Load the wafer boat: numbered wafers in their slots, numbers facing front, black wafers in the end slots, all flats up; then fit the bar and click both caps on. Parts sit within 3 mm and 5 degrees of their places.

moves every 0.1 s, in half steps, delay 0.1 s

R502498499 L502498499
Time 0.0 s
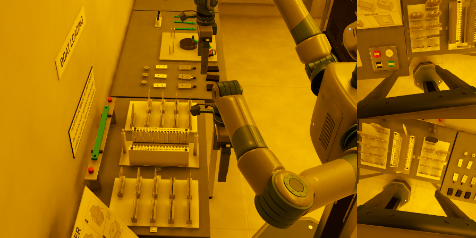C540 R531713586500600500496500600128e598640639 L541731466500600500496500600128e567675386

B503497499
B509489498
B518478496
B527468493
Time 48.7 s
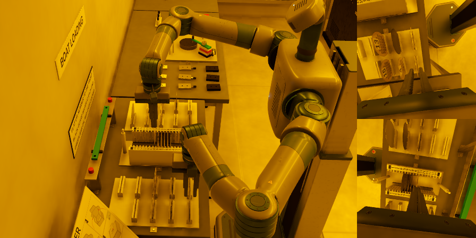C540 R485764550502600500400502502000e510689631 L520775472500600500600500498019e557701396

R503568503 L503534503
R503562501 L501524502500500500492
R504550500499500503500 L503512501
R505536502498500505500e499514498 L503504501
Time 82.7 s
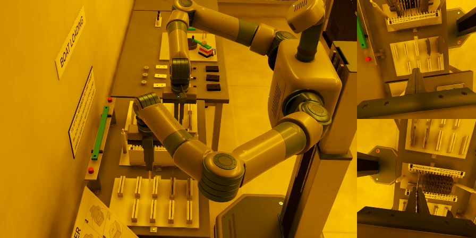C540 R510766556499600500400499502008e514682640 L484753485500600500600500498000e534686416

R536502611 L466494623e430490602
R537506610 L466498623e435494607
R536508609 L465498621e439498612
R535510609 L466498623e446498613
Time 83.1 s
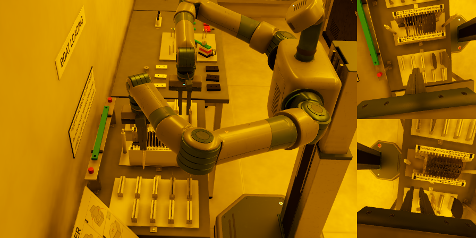C540 R515766576499600499400499502019e522682659 L477751507501600500600499498000e521683434

R532514600 L468498622500500500500
R528520586 L472500623
R522526563 L480502624
R514530540 L487506620e471508614
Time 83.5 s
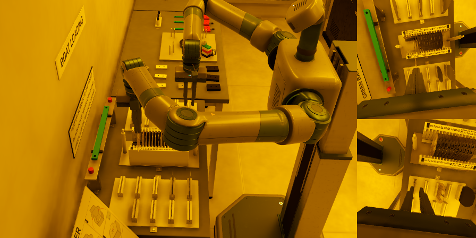C540 R521769594499600499400499502019e534686677 L471751529502600499600498498000e512683455

R508524518 L495524599503500501500e478514596
R505516506 L500546572
R504508500 L503556540502500499500
L502552519
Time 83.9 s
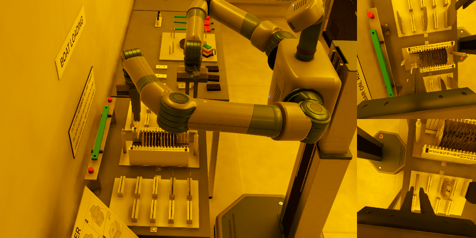C540 R522774600500600500400500502019e538689682 L469755548502600499600498498000e507685473

L502538505
L504524498
L504510498
hold
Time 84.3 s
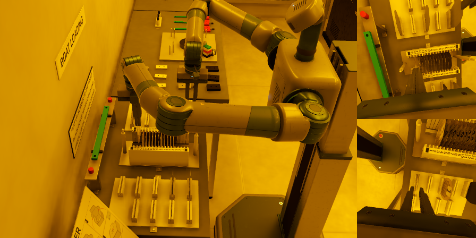C540 R522774600500600500400500502019e538690682 L469763551503600500600497498000e506690475

R501498497
L501498497
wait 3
R503498497 L503498497
R502498495 L504498494
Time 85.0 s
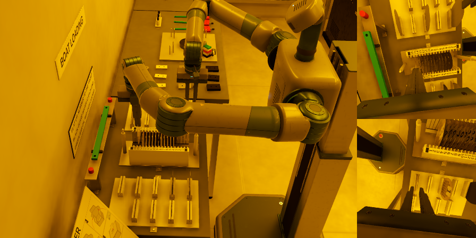C540 R522774600500600500400500502019e537690682 L469764551502600500600498498000e506691475

L503498492
R502498495 L502498495
hold
hold
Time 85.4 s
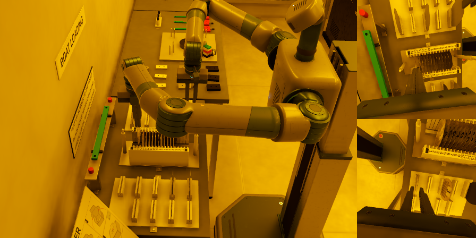C540 R522774599500600500400500502019e537690681 L469764550502600500600498498000e506691475

hold
R502516499 L504526498
R502532499e493516494 L504552498
R501534497 L505568498
R501524497500500500492 L504564498e496532506
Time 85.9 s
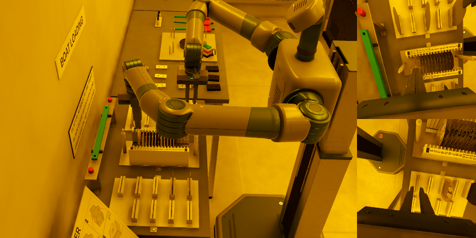C540 R523777599500600500400500502019e537691681 L469768550502600500600498498000e506693475

R504512498 L504550498502500504500e498522501
R504504498 L505534498501500506500e499516498
L504518498
R501498497
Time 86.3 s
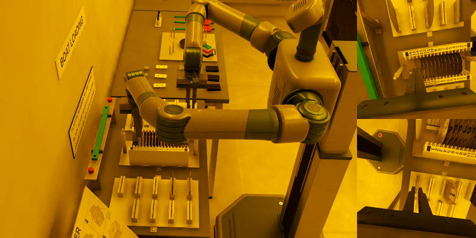C540 R523781599500600500400500502011e536693680 L470778551501600500600499498000e506698474

hold
R501498497500500500489
R502498499 L503500497
hold
L503502497
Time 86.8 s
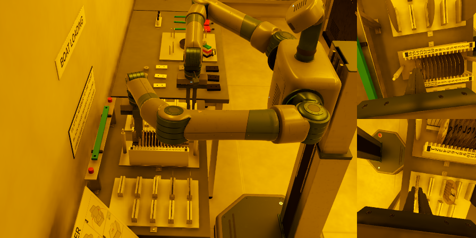C540 R522781599500600500400500502011e536693680 L470779551500600500600500498000e506698474

hold
R501498497
L501502497500500500510
L501502497500500500507
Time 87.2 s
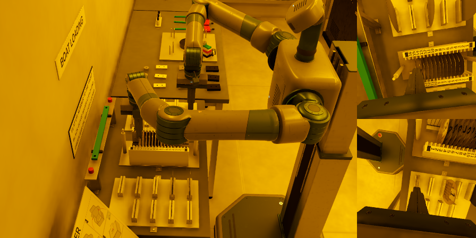C540 R522781599500600500400500502000e536693681 L470779551500600500600500498000e506698474

R501494497 L505500498
R503474497 L505496498
R504450498 L503488497
R501422497 L501472497
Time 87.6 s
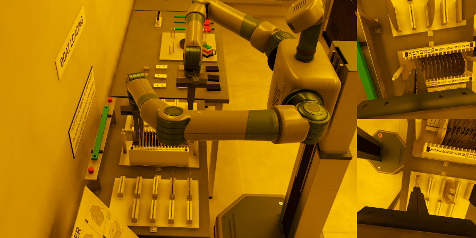C540 R522778599500600500400500502000e536692681 L470779550500600500600500498004e506699474

R495404494 L503454497
R479394483e501436484 L509436491
R461396472 L520430482
R435416459 L542444457
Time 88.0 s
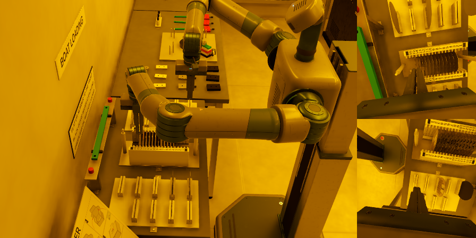C540 R520761598500600500400500502000e538683680 L470771550500600500600500498004e506695473

R414440447 L564466433500500500515
R402468439 L583486416e524486403
R396486436 L590498408e529486401
R394496436500500500500 L594502407
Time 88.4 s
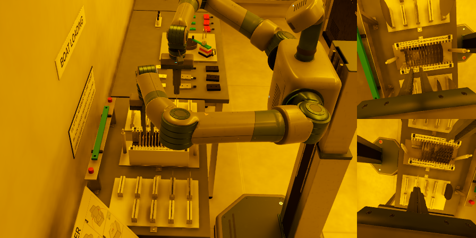C540 R504751588501600500400501502000e532676671 L482765538499600500600501498019e509690460

R394498436e444504411 L596506408
R394500436 L596506408
R393500435501500502500 L595506406
R396502431 L595506406
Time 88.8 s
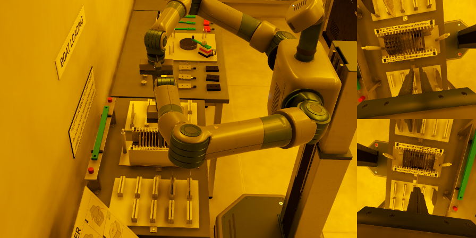C540 R485751577502600500400502502000e522676655 L498766522499600500600501498019e516688442

R402500426 L594506408
R423504412501500502500e459514387 L587512416
R447510403e465512386 L575518428
R473530411e472524405 L555528448
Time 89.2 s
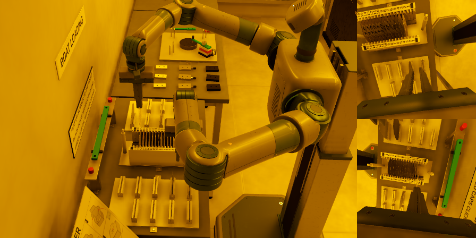C540 R468751562503600500400503502000e514679636 L514768506499600500600501498019e527690424

R489550432e480532432 L537532465
R496560462498500501500 L521526484
R500552485 L509516496
R501538497 L504508500
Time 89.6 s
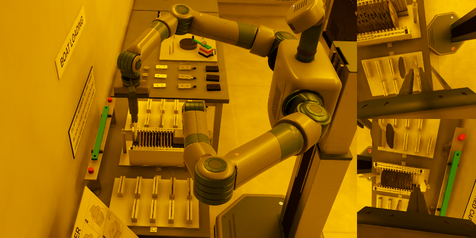C540 R466760550502600500400502502000e510683623 L521773499499600500600501498019e532693417

R504520500
R504508500
R503502501
hold
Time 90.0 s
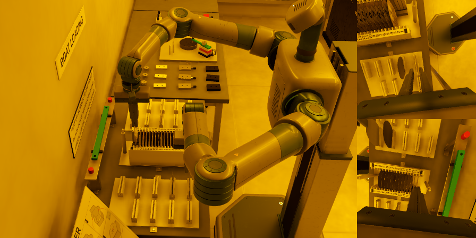C540 R466764550502600500400502502000e509686622 L521774499500600500600500498019e532694416

hold
L502498504
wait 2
R503498503 L502498504
R502498505 L502498505
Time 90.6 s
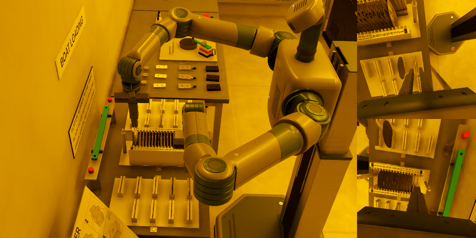C540 R466764550502600500400502502000e509687622 L521774499500600500600500498019e532694417

hold
L502498505
hold
hold
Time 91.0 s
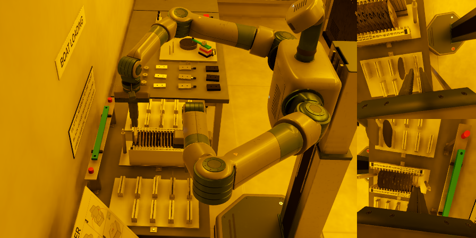C540 R466764551502600500400502502000e509687623 L521774500500600500600500498019e532694417

hold
R503524503 L503516501
R505550502 L503530501
R505568502e493540494 L501534502
R503564503e495534494 L501524502500500500492
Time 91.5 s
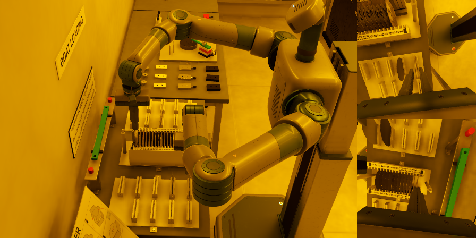C540 R466770551502600500400502502000e509689623 L521778500500600500600500498019e532696417

R503550503499500503500 L501512502e497504503
R505534502500500504500 L503504501
R505518502500500504500
hold
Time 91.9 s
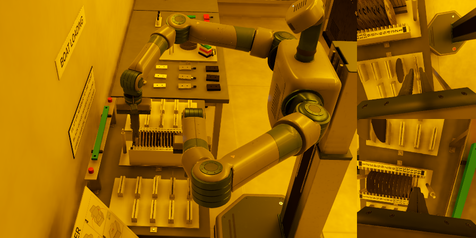C540 R466779551501600500400501502000e508693623 L521780500500600500600500498019e531697417

hold
L501500502500500500489
hold
R503500501500500500510
